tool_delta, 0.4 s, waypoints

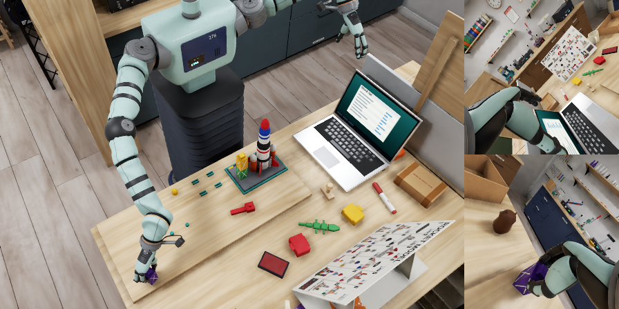R -281 1180 427, -2 100 -3, -54 -4 -84, 25, tips 13 18 105, 18 56 105, 4 56 105. L 366 814 1044, 0 100 0, -56 0 83, 81, tips 13 10 103, 18 -89 104, 3 -90 105. Base. Camera 1254, -2 80 60, 100 2 0

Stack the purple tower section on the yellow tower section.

R502463469501500495484t502523493i499485495m500492498 L500500500 B500500500
